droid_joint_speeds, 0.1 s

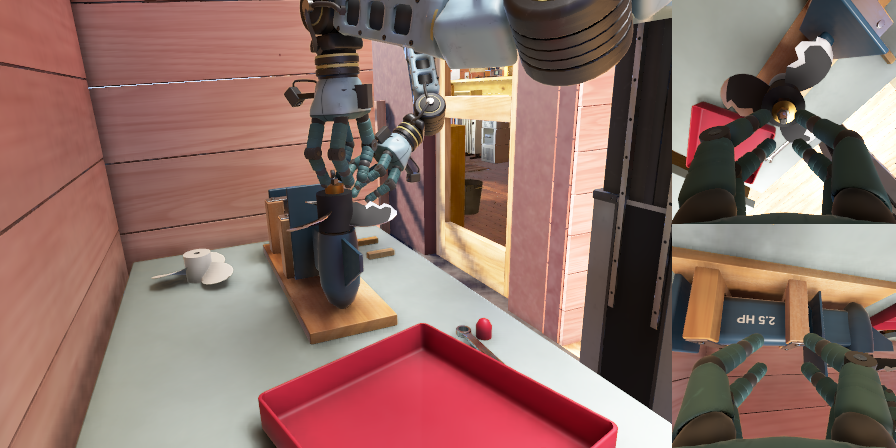R joints 34 90 -110 128 -63 -46 38, 319 -308 162, 80 17 -57, -21 98 0, 40, tips 19 -28 131, 19 28 131, -19 28 131, -19 -28 131. L joints 50 -5 -65 79 44 -104 108, 413 -89 234, 0 0 -100, -78 -63 0, 23, tips 19 18 131, 19 -21 131, -19 -17 131, -19 18 131. Torso joints 839. Base. Camera 605 536 355, -26 -92 -29, -96 29 -7

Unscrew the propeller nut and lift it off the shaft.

[0.01, 0.02, 0.01, 0.02, 0.01, 0.01, -0.01, 0.64, 0.000, 0.000, 0.000, 0.000, 0.000, 0.000, 0.000, 0.000, 0.000, 0.000, 0.000, 0.000, 0.33, 0.03, -0.29, -0.18, 0.34, 0.19, -1.97, 0.83, 0.000, 0.000, 0.000, 0.000, 0.010, 0.001, 0.000, 0.000, 0.000, 0.000, 0.000, 0.000, -0.006, 0.000, 0.000, 0.00]
